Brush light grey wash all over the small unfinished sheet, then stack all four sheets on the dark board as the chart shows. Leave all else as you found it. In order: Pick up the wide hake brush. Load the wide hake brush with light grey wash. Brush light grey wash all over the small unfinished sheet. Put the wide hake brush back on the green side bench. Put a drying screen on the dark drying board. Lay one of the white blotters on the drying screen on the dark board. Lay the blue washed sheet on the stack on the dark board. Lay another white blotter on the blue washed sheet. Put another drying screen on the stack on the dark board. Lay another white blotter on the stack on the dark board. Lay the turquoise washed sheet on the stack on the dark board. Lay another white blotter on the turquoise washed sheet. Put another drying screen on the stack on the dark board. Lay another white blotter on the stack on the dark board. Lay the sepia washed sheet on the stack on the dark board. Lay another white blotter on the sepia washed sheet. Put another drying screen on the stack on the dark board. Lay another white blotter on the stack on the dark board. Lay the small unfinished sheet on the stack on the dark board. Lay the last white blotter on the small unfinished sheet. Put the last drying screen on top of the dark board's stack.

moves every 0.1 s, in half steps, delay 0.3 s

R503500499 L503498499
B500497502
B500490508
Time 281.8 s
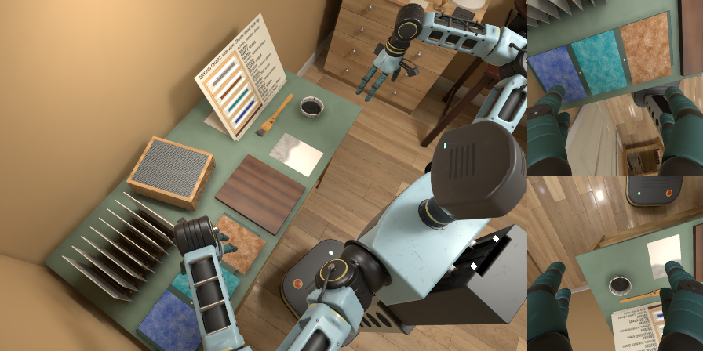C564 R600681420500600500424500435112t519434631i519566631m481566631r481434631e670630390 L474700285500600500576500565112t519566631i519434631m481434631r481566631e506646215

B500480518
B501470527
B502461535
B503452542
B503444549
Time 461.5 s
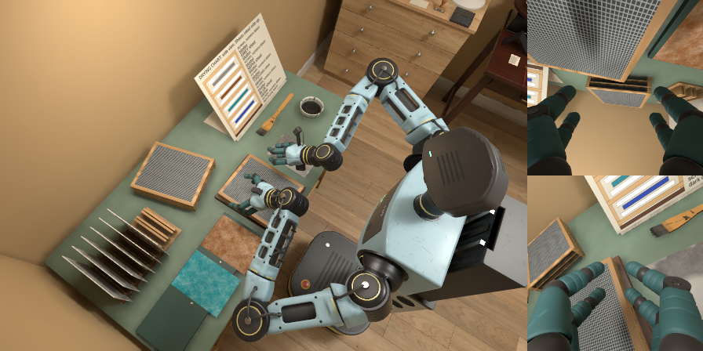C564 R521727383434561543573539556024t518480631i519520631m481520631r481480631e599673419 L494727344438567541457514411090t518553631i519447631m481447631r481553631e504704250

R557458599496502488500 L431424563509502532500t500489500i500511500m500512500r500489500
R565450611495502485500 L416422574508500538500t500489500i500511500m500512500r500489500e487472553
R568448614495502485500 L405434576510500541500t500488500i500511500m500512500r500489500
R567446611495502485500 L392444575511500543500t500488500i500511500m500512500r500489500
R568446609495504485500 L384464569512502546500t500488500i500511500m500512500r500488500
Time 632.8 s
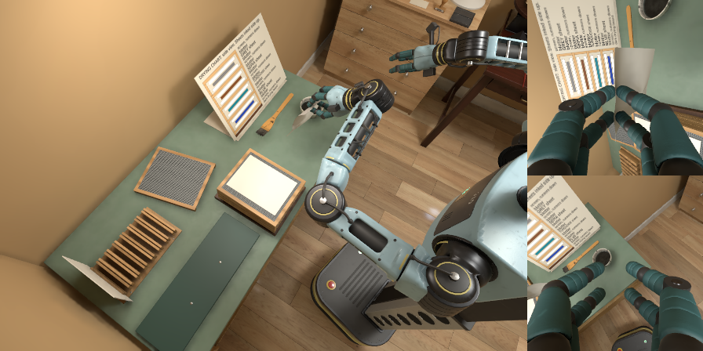C564 R616672433457574551590529534024t518480631i519520631m481519631r481480632e715646402 L550684402449571549550571450000t519509633i519493633m481493633r481508634e545666309

B510537535
B512549545
B513555550
B513553549
B511545542
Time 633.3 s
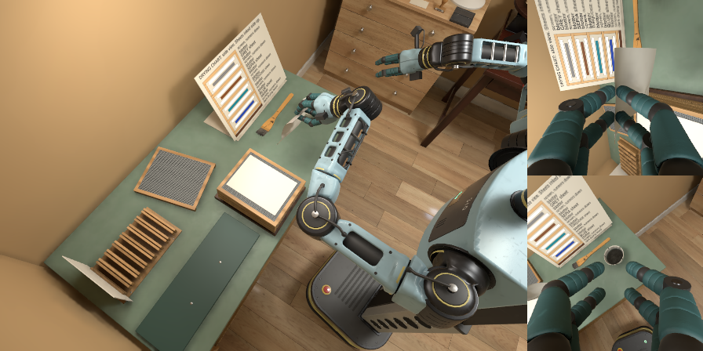C564 R593672424452574547586529541024t518480631i519520631m481519631r481480632e693645401 L530684387445571544554571455000t519509633i519493633m481493633r481508634e532666292

B508532530
B504516515
hold
hold
hold
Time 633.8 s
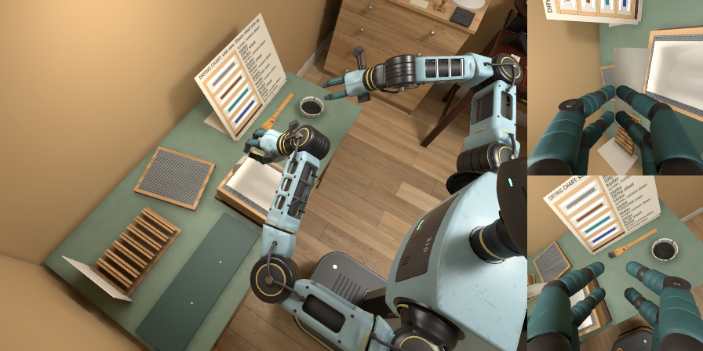C564 R558671403447574541581528552024t518480631i519520631m481519631r481480632e662646395 L500684359440571538560571462000t519509633i519493633m481493633r481508634e516666268

hold
hold
hold
hold
hold
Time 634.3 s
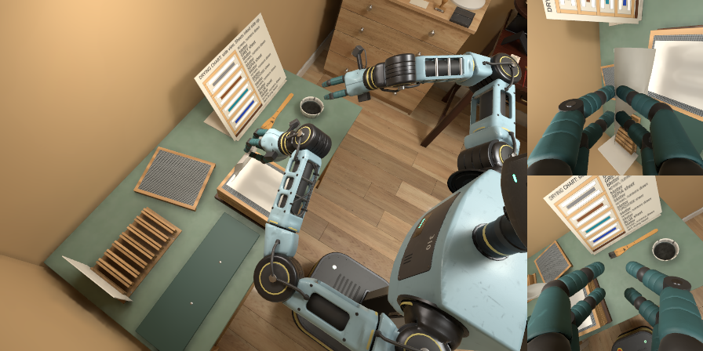C564 R559672405447574541581529552024t518480631i519520631m481519631r481480632e662646395 L501684360440571537559571462000t519509633i519493633m481493633r481508634e516666268

hold
hold
hold
hold
hold
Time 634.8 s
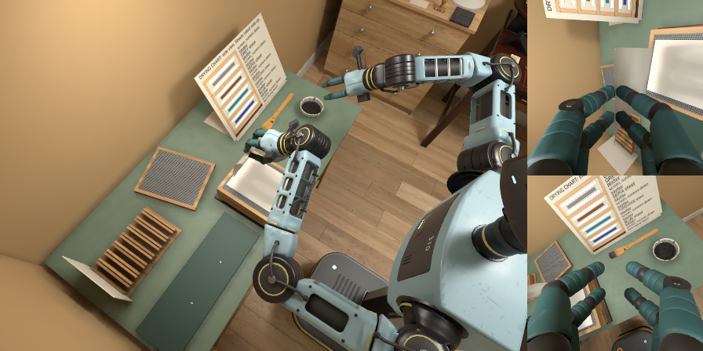C564 R559672405447574541580529552024t518480631i519520631m481519631r481480632e662646395 L501684360440571537559571462000t519509633i519493633m481493633r481508634e516666268

hold
hold
hold
L494520510500504500500
L489538522501508498500
